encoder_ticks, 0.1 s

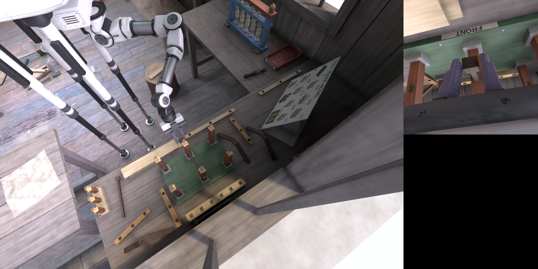R joints 9 95 107 109 -60 -54 -62, 503 -521 108, 18 -50 -85, 94 35 0, 28. Torso joints 663. Base. Camera 586 -932 956, 3 43 -90, 98 -19 -6
2150,3130,3262,3292,1365,1439,1342,28,663,0,0,2048

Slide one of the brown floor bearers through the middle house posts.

2143,3130,3262,3303,1370,1436,1338,28,663,0,0,2048
